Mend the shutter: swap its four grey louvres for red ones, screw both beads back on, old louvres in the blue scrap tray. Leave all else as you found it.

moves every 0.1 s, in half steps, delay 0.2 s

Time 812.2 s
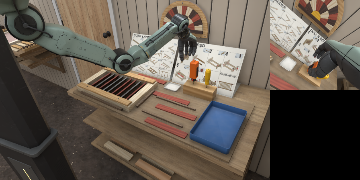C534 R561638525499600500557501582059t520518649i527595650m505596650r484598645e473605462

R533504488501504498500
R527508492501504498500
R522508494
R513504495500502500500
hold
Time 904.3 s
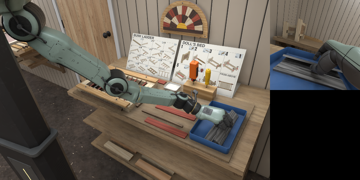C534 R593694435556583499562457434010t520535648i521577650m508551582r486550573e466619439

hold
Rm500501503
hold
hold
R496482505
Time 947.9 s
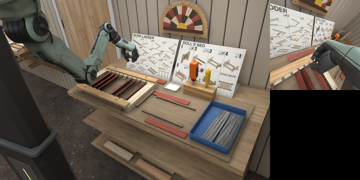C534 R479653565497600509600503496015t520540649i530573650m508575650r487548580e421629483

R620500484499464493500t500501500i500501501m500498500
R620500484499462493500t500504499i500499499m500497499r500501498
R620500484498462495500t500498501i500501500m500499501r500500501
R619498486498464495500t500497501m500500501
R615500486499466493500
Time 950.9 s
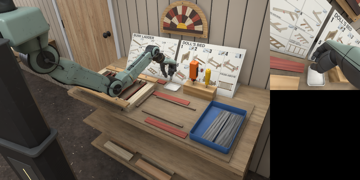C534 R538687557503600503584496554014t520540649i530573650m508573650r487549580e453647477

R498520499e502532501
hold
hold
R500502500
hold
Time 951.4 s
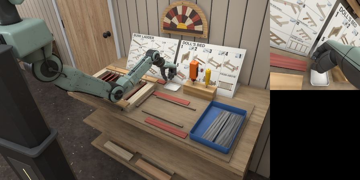C534 R538692557503600503584496554014t520540649i530573650m508573650r487549580e453656477

hold
R499514502
R499528502
R497532501
R497528501
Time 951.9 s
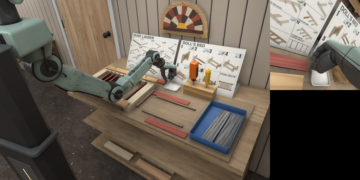C534 R538695557503600503584496555014t520540649i530573650m508573650r487549580e453656477

R494516504
R487506510
R479500517
R470500524t500499500
R461500531
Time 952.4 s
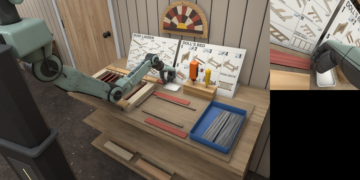C534 R535699559503600503584496554014t519540649i530573650m508573650r487549580e452657477

R456500536
R454500537
R454500537
R453500538502498501500
R455500539
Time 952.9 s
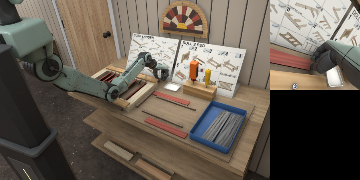C534 R524699568503600503584496554014t519539649i530573650m508573650r487549580e446658480

R453500538500500500500
R453500538
R454500537
R454500537
R454500537
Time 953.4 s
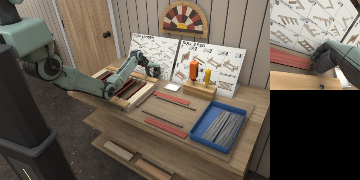C534 R511699579503600503584496555014t519539649i530573650m508573650r487549580e441658485

R454500537
R456500537
R455500539
R453500538
R454500537
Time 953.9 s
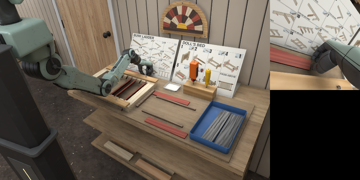C534 R498699589503600503584496555014t519539649i530573650m508573650r487549580e435656490

R454500537
R454500537
R454500537
R453500538
R455500539
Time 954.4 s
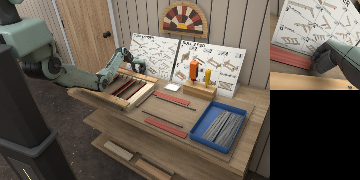C534 R485699600503600503583496555014t519540649i530573650m508573650r487549580e430652497

R453500538
R454500537
R454500537
R453500538
R456500537
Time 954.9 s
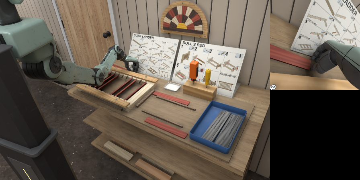C534 R472699610503600503583496555014t519540649i530573650m508573650r487549580e425646504

R456500536
R460498533
R477484518
R497466503
R504450495
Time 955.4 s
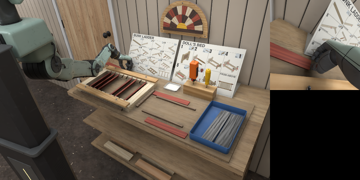C534 R460699620503600503583496555014t519540649i530573650m508573650r487549580e419636513

R503440497
R500440500
R500450500
R500472500
R502492501
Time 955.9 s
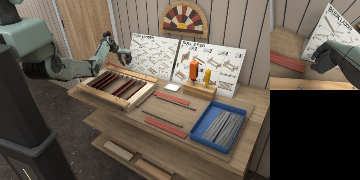C534 R460684619503600504584496555014t519539649i530573650m508573650r487549580e419636513

hold
R500500500
hold
Rt500495501i500508502m499496497
Rt499479503i498524503m498484482
Rt500466502i495533502m499479461
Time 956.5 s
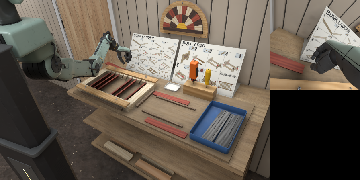C534 R461682619503600503583496555014t519539649i530573650m508573650r487549580e419635513

Rt500456498i491538497m501486451
Rt501468496m501497461
Ri495513497
Rt500494498i497506498
Ri498504498
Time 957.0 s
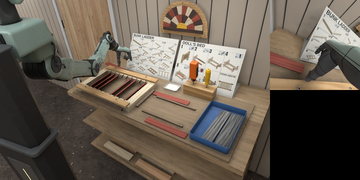C534 R461682619503600503583496555072t519493649i522618651m508551596r487549580e419635513

Ri499503499
R497494503t500508501i500493501
R491486507502498501500t500511501i500488502
R484480511t500513501i500486501
R484478511502498501500t500511500i500489500
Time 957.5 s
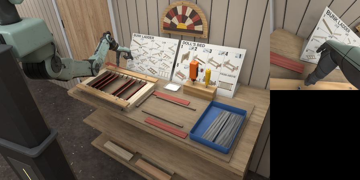C534 R460682619503600503583496555079t519490648i519623649m507553590r487549580e419635513

R482476512501496503500t500511500i500490500
R478472515501494503500t500509499i500490495
R475470518504494502500t500510493i500489489
R472470519503494503500t502512484i502490484
R469472521503494503500t502510483i501496492
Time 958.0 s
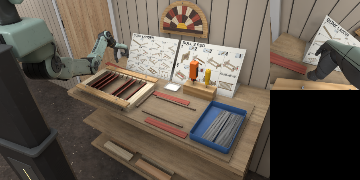C534 R455675623501600505582496558049t519509648i520601649m507553590r487549580e418632515

R468474523503492503500t501504490i501497492
R468480523505490504500t500502495
R466484524505490504500i501498496
R463488525505490504500t501501498
R462490527507490505500
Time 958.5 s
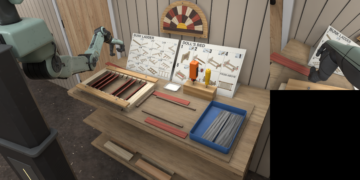C534 R447668629498600508577497563031t521522631i522590631m507553590r487549580e415628518

R463496525507488505500
R465498526507488505500
R466498524507488505500
R466500523507490505500
R472504520505492504500
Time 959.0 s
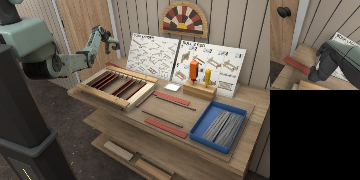C534 R436666637492599513570496571029t522523629i522590630m507553590r487549580e413624520

R478506516503494503500
R484506513503494503500
R484508511503494503500
R489506506
R495502502
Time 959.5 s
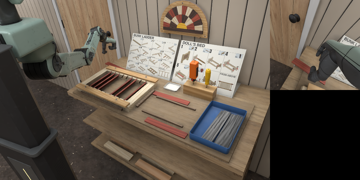C534 R428667642488598516565496576029t522523629i522590630m507553590r487549580e411621522

R500500500502500501500
hold
hold
R500504500
R500514500e499512502
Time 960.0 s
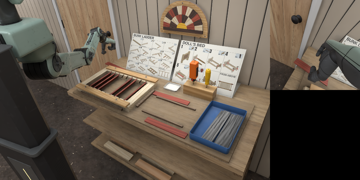C534 R427668643486598517563496577029t522523629i522590630m507553590r487549580e411621522

R500528500e499530502
R500542500e500540500
R500550500e500540500
R500544500e500536500
R500536500e500536500
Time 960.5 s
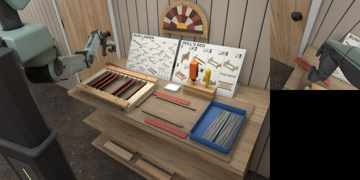C534 R427674643486598517564496577029t522523629i522590630m507553590r487549580e411626522

R500534500e500538500
R500538500e500538500
R500538500e500538500
R500536500e500538500
R500536500e500538500
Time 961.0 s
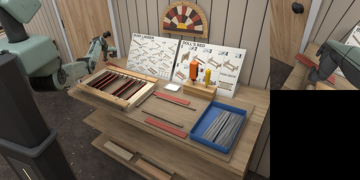C534 R427686643486598517564496577029t522523629i522590630m507553590r487549580e411636522

R500536500e500538500
R500536500e500538500
R500530500e500538500
R500516500e500528500
hold
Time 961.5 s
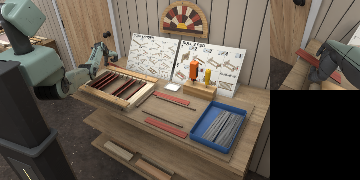C534 R427696643486598517564496577029t522523629i522590630m507553590r487549580e411647522

hold
hold
hold
R508502506508508508500
R516502513517516516500
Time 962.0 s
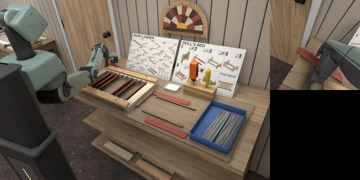C534 R427698643486598517564496577029t522523629i522590630m507553590r487549580e411651522

R520502515520518519500
R518500514518516519500
R509502508510510511500
hold
R500500500500500500500
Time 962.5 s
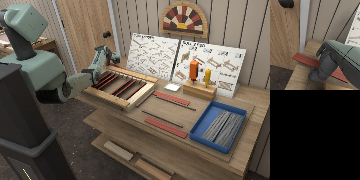C534 R430698647476592531573496568029t522523629i522590630m507553590r487549580e413654520

R500498500
R500502500
R500518500
R498532499500502500500
R498532499
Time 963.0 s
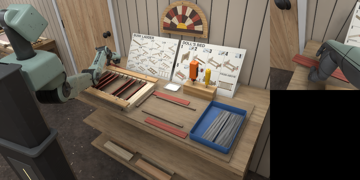C534 R430698647475591533574496567029t522523629i522590630m507553590r487549580e414654520

R500526500
hold
R501506498t499500500
hold
hold
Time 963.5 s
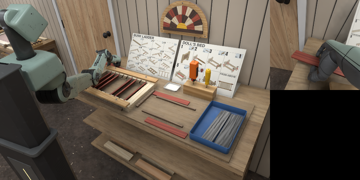C534 R430705647476591533575496566029t523523629i522590630m507553590r487549580e413655520

Rt499503501i500496500
Rt499504501i500495500
Ri500495500
Rt500505500i501495500
Ri501495500
Rt499504500i500495500
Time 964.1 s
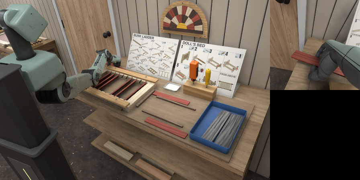C534 R430705647475591533575496566024t523525629i522585631m507553590r487549580e413655520

Rt499502499i500497499
Rt499502499m500500498r500500498
R500504500t500504499i501496498m500500497r500500497
Rm500500497r500500497
Ri501495499
hold
Rt499504499i501494498m501500498r500500498
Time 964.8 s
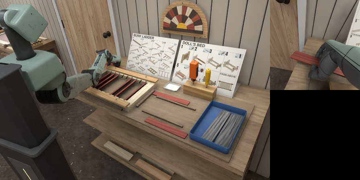C534 R430705647476591533575496566020t523528629i523582631m508553587r487549577e413655520

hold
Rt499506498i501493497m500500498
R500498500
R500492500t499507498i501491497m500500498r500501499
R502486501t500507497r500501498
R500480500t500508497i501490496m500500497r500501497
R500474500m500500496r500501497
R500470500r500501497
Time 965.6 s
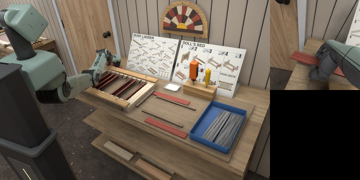C534 R430703647476591533575496566020t523529629i523582631m508553583r487550574e413655519

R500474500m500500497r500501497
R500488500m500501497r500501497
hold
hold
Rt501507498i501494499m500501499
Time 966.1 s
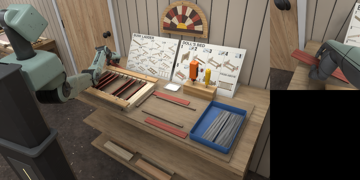C534 R430697647476591533575496566020t523529629i523582631m508553578r487551569e413655520

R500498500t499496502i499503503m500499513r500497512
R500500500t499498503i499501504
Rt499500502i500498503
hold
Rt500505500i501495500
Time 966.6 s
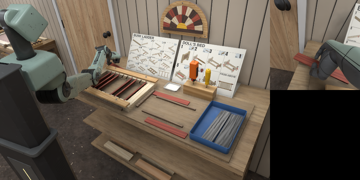C534 R430697647476591533575496566009t522535628i524574630m508552587r487548577e413654520

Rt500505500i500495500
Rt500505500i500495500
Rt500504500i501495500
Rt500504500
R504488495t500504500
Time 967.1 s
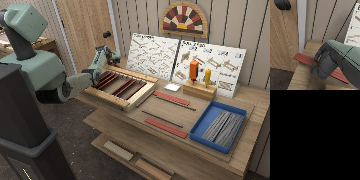C534 R430697647476591533575496566000t522542629i525566631m508553589r487549580e413654520

R514466488t500505500
R519460486500502500500t500499500i499506500
R517478490500506500500t500494499i498510499
R509498495500506500500t500490499i498512499
R503508499500504500500t500489502i498511500
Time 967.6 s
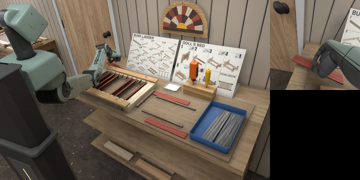C534 R433692645476591533575496566000t522546629i525564631m508553589r487549580e415656519

R499510502t500489502i499510500
R497510501500502500500t500489502i499510500
R497508501t500489500i499510500
R499508502i499507500
R499508502500502500500t500496499
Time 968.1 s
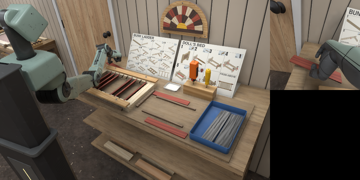C534 R434693645477591534578496563018t522530630i523582630m508553589r487549580e414657519

R499508502t500499499
R499508502t500500499
R499508502498502499500
R499508502
R497508501
